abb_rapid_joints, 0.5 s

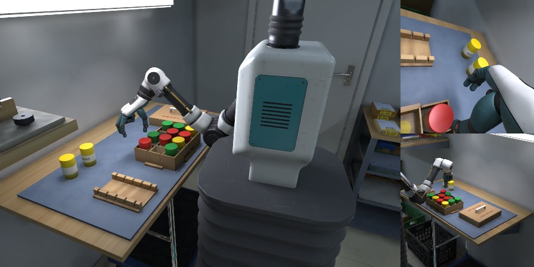R joints 25 14 111 39 -102 -24, 496 -216 134, -1 1 -100, 74 67 0, 64, tips 15 7 124, 24 86 125, 6 86 125, -10 40 65, -21 39 59. Torso joints 446. Base. Camera -1 590 603, 24 -85 -46, -96 -28 1
MoveAbsJ [24.5,13.8,110.9,39.0,-102.4,-24.1], vmax, fine, tool0;
g_MoveTo 64.4;
Set_thumb [15.1,7.0,124.3];
Set_index [24.0,86.4,125.5];
Set_middle [6.0,86.3,125.3];
Set_ring [-9.6,39.7,65.0];
Set_little [-21.2,38.9,59.3];
Set_torso [446.2];
Set_base [0.0,0.0,0.0];

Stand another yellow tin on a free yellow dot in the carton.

MoveAbsJ [40.8,-1.7,81.3,20.4,-91.5,-31.9], vmax, fine, tool0;
g_MoveTo 64.5;
Set_thumb [15.0,7.1,124.4];
Set_index [24.0,87.3,125.3];
Set_middle [5.9,87.0,125.3];
Set_ring [-9.6,39.8,65.8];
Set_little [-21.0,39.0,58.6];
